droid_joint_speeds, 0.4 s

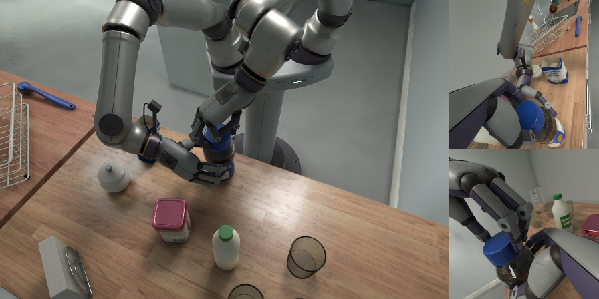R joints 26 43 72 47 73 -47, 510 -282 85, -35 78 -53, 92 38 -5, 67, tips 14 6 137, 26 91 138, 6 88 138, -15 84 134. L joints -47 64 46 4 52 -31, 509 -275 162, 1 1 -100, -27 96 0, 55, tips 17 -17 137, 26 -90 138, 6 -88 138, -11 -28 72. Camera 928 -320 654, -61 8 -79, 16 99 -2

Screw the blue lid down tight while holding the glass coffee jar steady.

[0.00, 0.00, 0.00, 0.00, 0.00, 0.00, 0.50, 0.006, 0.000, 0.000, 0.000, 0.000, 0.000, 0.000, 0.000, 0.000, -0.002, 0.002, 0.002, 0.05, 0.21, -0.52, 0.21, 0.46, -0.45, 0.62, 0.000, 0.000, 0.000, 0.000, 0.000, 0.000, 0.000, 0.000, 0.000, 0.000, 0.000, 0.000]
